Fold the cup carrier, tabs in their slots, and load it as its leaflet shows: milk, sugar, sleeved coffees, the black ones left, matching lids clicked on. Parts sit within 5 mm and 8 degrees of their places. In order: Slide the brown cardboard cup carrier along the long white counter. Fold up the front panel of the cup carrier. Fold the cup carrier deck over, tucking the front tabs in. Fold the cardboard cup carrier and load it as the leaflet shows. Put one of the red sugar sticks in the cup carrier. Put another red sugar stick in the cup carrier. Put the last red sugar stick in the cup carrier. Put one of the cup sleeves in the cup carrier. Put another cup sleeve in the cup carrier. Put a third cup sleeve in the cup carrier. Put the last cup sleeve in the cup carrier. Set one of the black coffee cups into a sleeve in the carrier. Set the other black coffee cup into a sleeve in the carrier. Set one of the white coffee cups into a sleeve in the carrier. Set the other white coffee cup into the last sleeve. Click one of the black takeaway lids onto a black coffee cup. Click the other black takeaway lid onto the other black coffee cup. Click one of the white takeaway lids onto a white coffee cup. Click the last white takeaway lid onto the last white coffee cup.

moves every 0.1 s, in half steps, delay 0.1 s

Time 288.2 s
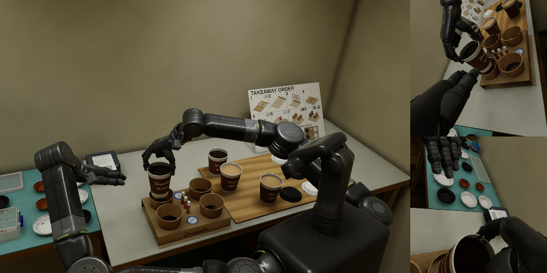C531 R478685499501600501404500527076t515502625i524593625m506592625r490542556l478542551e579646496 L438679451500600500448500415030t556396575i526357596m504347602r482355597l460377585e456667374

R504544499
R502542499
R496528501
R492512503
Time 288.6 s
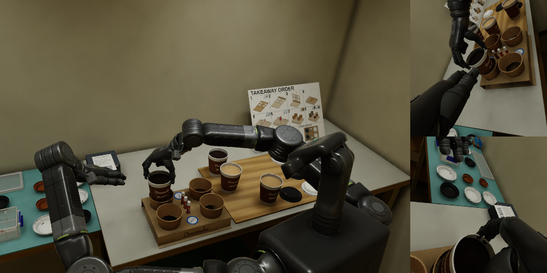C531 R477694499501600500404500527076t515502625i524593625m506592625r490542556l478542551e580651499 L438679451500600500447500415030t556396575i526357596m504347602r482355597l460377585e456667374

R494502502
hold
R509498497
R515504495
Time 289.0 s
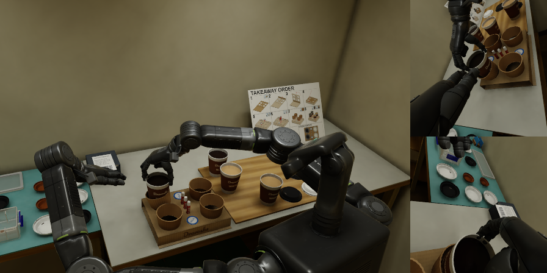C531 R476695499501600500404501527076t515502625i524593625m506592625r490542556l478542551e578653498 L438679451500600500448500415030t556396575i526357596m504347602r482355597l460377585e456667374

R514520497
R508536499
R504542499
R504538499e498534507
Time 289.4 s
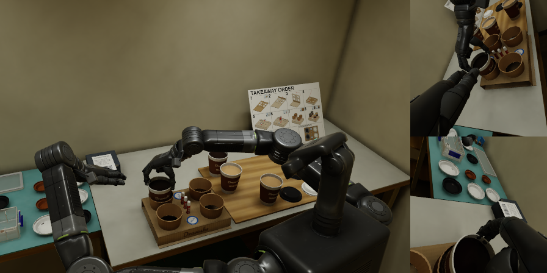C531 R478701499501600500404500527076t515502625i524593625m506592625r490542556l478542551e580655500 L438679451500600500448500415030t556396575i526357596m504347602r482355597l460377585e456667374

R504526499e498528505
R504522499t500514500i500492501m500494500e496518501
Rt500505500i500497500m500498500
R504510499500500500500t500500501i500501500m500501500
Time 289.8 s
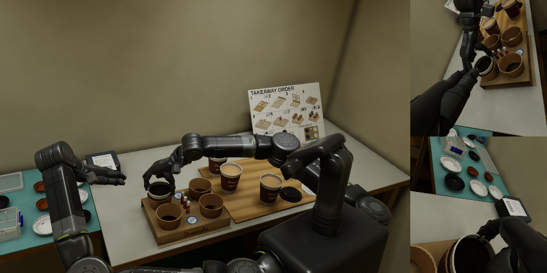C531 R478706499500600501404500527076t515502625i524593625m506592625r490542556l478542551e580659501 L438679451500600500447500415030t556396575i526357596m504347602r482355597l460377585e455668374

Rt500499500i499502500m500502500
Rt500499500i500502500m500502500
Rt500498500i500503500m500502500
R504498499t500495500i500506500m500507500r500499501l500499501
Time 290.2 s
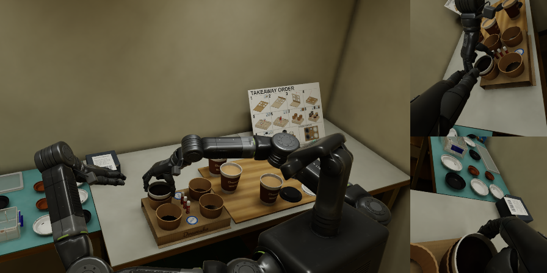C531 R478708499500600500404500527081t515499625i524595625m506594625r490542556l478542551e580660501 L438679451500600500448500415030t556396575i526357596m504347602r482355597l460377585e455668374

Rt500490498m500509500r500497503l500500503
Rt500493499i500505500r500499506l500499503
Ri500503500r500499505l501497504
Rl501498505
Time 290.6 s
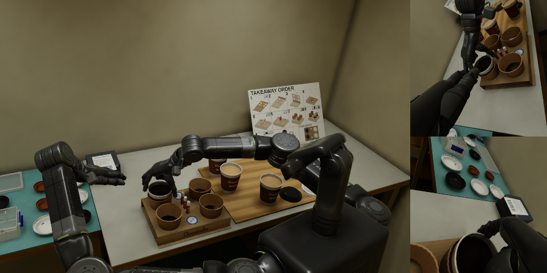C531 R478708499500600500404500527096t515490624i524603625m506603625r490540561l478541554e580660501 L438679451500600500447500415030t556396575i526357596m504347602r482355597l460377585e455668374

Rr500500502l500500503
Rr500500502l500501503
Rr500500502l500500502
Rr500500502
Rr500500502
